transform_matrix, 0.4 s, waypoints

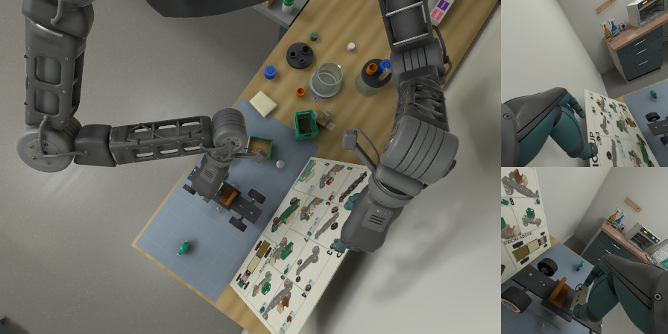R 372 -153 148, 1 0 -100, 64 -77 0, 22, tips 15 21 124, 15 70 125, 7 45 63, -10 43 56. L 537 67 406, 0 0 -100, -82 57 0, 35, tips 15 -12 124, 15 -81 125, 7 -44 74, -10 -40 66. Base. Camera 492 -100 1040, -16 5 -99, 28 96 1
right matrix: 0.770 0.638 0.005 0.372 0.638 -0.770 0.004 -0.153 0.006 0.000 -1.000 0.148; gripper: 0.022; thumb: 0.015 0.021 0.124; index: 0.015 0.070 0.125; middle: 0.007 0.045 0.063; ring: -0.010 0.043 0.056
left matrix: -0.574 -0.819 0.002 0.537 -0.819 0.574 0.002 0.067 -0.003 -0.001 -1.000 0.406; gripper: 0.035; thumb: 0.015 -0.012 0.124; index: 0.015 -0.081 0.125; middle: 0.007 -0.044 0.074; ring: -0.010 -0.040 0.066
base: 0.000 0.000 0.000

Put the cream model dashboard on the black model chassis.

right matrix: 0.774 0.633 0.000 0.373 0.633 -0.774 -0.013 -0.154 -0.008 0.010 -1.000 0.140; gripper: 0.006; thumb: 0.016 0.037 0.120; index: 0.017 0.055 0.122; middle: 0.007 0.044 0.064
left matrix: -0.574 -0.819 0.002 0.537 -0.819 0.574 0.002 0.067 -0.003 -0.001 -1.000 0.407; gripper: 0.036; middle: 0.007 -0.044 0.073
